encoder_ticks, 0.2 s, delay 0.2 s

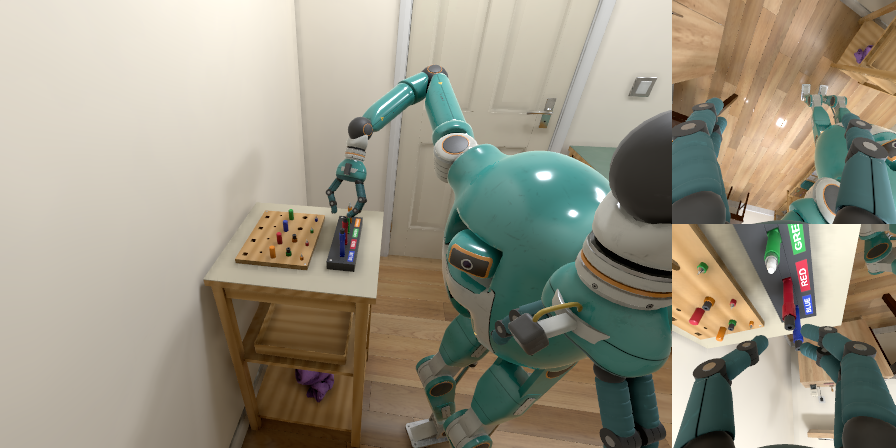R joints 84 130 -80 139 -59 43 55, 323 -335 995, 33 39 -86, -78 62 -2, 35, tips 0 -26 146, 12 26 147, -12 26 147. L joints 28 127 15 106 -47 103 -60, 317 371 1203, 0 0 -100, 0 -100 0, 126, tips 0 75 145, 12 -74 147, -12 -74 147. Torso joints 457. Base. Camera 562 499 1525, -21 -81 -55, -97 26 -1
3001,3531,1137,3628,1372,2538,2676,35,0,-26,146,12,26,147,-12,26,147,2362,3488,2219,3254,1517,3219,1369,126,0,75,145,12,-74,147,-12,-74,147,457,0,0,2048

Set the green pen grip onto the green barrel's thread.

3042,3317,1179,3420,1402,2721,2258,35,0,-26,146,12,26,147,-12,26,147,2365,3486,2218,3255,1516,3221,1370,126,0,75,145,12,-74,147,-12,-74,147,457,0,0,2048
